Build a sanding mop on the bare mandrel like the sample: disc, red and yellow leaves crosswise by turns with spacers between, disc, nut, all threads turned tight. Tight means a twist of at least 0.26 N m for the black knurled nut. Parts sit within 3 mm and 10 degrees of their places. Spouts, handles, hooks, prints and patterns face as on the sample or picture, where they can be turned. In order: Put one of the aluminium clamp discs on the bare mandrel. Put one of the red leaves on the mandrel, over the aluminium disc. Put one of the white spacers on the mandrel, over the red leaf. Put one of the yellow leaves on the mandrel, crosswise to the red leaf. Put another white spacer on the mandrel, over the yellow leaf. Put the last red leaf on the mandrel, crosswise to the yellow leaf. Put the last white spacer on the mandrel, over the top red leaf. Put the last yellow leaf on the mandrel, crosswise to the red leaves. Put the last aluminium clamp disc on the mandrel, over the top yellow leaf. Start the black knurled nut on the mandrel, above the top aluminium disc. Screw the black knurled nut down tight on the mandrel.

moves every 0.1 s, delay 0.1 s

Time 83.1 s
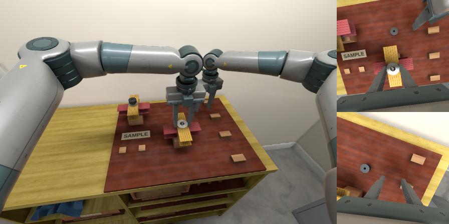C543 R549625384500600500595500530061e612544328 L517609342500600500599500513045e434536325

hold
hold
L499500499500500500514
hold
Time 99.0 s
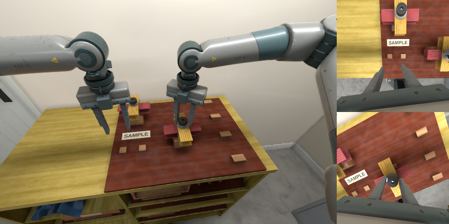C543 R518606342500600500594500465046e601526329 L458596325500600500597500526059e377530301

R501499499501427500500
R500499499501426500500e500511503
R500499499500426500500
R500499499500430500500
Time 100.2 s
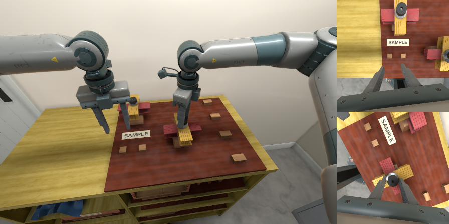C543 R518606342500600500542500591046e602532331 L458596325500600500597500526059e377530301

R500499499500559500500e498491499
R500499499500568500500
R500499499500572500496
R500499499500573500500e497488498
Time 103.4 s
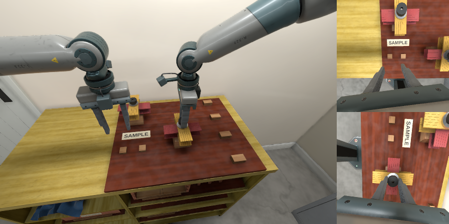C543 R518607342500600500496500600036e588495319 L458596325500600500597500526059e377530301

R500498498500479500510
R500498498500458500500
R500498499500440500500
R501500500500432500500e512523511
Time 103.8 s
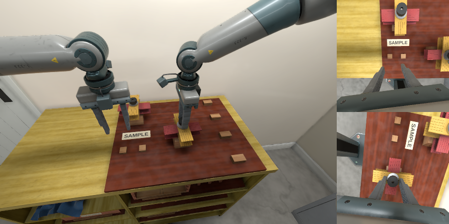C543 R518606342500600500478500597046e589497320 L458596325500600500597500526059e377530302

R501500499500428500500
R501499499501427500500
R500499499501427500500
R500499499501427500500e508521508
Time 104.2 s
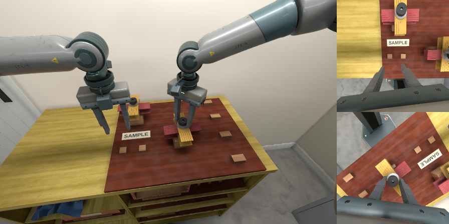C543 R518606342500600500415500553046e594504323 L458597325500600500597500526059e377530301

R500499499500426500500
R500499499500426500500
R501500499500426500500e506520507
R501500499500427500500
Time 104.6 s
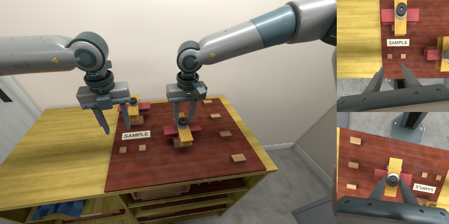C543 R518606342500600500402500483046e597511325 L458596325500600500597500526059e377530301

R501500499500426500500
R500499499500426500500e504518506
R500499499500426500500
R500499499500427500500
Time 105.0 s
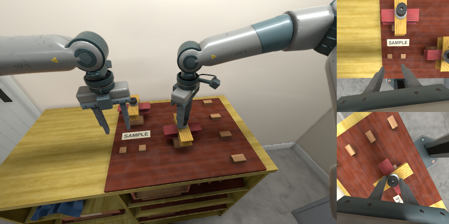C543 R518606342500600500447500415046e599517327 L458596325500600500597500526059e377530301

R500499499500427500500e503516505
R500499499500426500500
R500499499500426500500
R500499499500426500500e502514504
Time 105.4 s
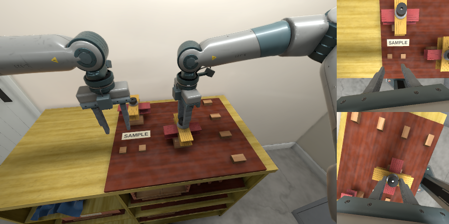C543 R518606342500600500537500407046e600522328 L458596325500600500597500526059e377530301

R500500499500426500500
R500499499500426500500
R500500498500427500500e501513504
R501499499500427500500
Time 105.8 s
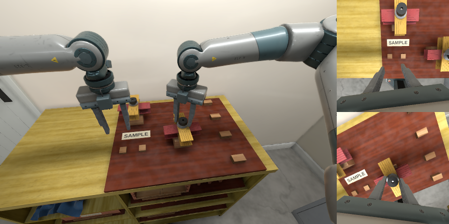C543 R518606342500600500594500466046e601527330 L458596325500600500597500526059e377530301

R500499499500427500500
R501500499500426500500e500512503
R500499499501426500500
R500499499501430500500
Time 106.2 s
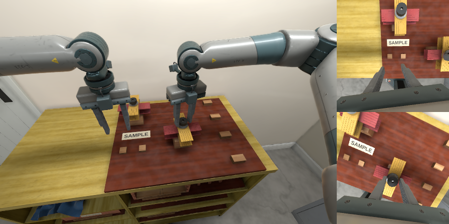C543 R518606342500600500593500537046e602531331 L458597325500600500597500526059e377531302

R500499499500449500500
hold
R500500499500489500500
hold
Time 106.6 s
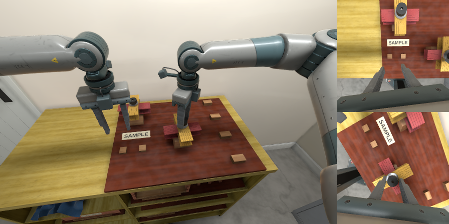C543 R518606342500600500546500589046e602534331 L458597325500600500597500526059e377530301

hold
hold
R500499498500521500487e499494499
R500499499500542500500
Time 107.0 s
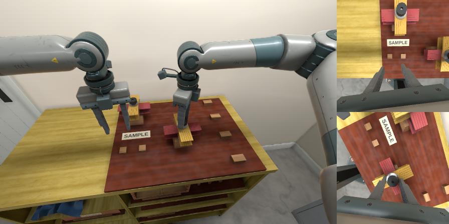C543 R518606342500600500541500591046e602534331 L458597325500600500597500526059e377530301

R501499499500560500500
R501499499500568500500e496491499
R501499499500572500496
R500499499500574500500e497488498
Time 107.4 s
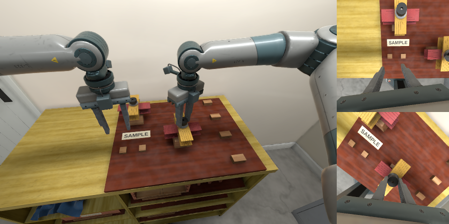C543 R518606342500600500583500555036e602531330 L458596325500600500597500526059e377530301

R500499499500574500500
R500498499500574500500
R501498499500574500500e497487497
R501498499500574500500
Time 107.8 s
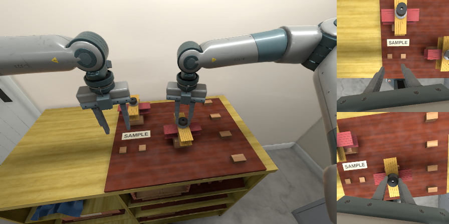C543 R518606342500600500597500475036e601527330 L458596325500600500597500526059e377530302

R501498499500574500500
R500498499500574500500e495485497
R500498499500574500500
R500498499500574500500
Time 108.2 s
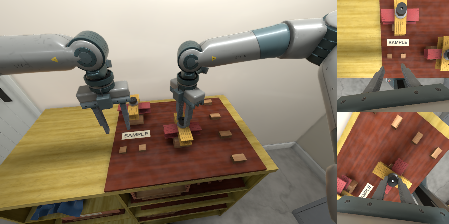C543 R518606342500600500546500411036e601523328 L458596325500600500597500526059e377530301

R500498499500573500500e493486497
R501498499500573500500
R501498499500574499500
R501498499501574499500e493483496
